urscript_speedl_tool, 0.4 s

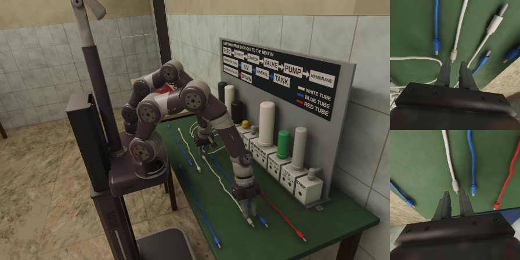R 143 709 669, 9 96 -27, 95 0 32, 22. L -17 705 1116, -12 96 27, -94 -2 -33, 23. Base. Camera 759, -4 46 89, 100 9 0

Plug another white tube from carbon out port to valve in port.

speedl(in_tool([0.013, 0.004, 0.019, -0.01, -0.02, -0.03]), a=5) # right
rq_move(196) # right
speedl(in_tool([0.013, -0.010, 0.026, 0.02, -0.01, -0.03]), a=5) # left
rq_move(193) # left
set_base([0.000, 0.000, 0.000])
